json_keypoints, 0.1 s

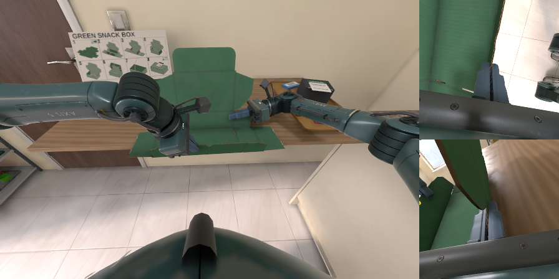R 574 -108 950, -5 98 -21, 98 1 -19, 2. L 403 27 966, 32 -35 -88, -94 -1 -34, 2. Base. Camera 111 -3 1262, 73 -3 -68, -5 -100 0
{"right": {"points": [579.6, -225.2, 975.4, 563.2, -108.1, 952.5, 584.4, -107.9, 948.5]}, "left": {"points": [364.1, 69.4, 1071.3, 392.5, 27.1, 962.1, 412.8, 27.4, 969.4]}, "base": [0.0, 0.0, 0.000]}

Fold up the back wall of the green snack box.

{"right": {"points": [579.7, -224.6, 973.2, 564.5, -108.2, 946.3, 584.1, -108.2, 942.5]}, "left": {"points": [365.4, 68.2, 1072.0, 393.7, 26.8, 962.5, 412.5, 26.7, 969.2]}, "base": [0.1, -0.1, 0.000]}
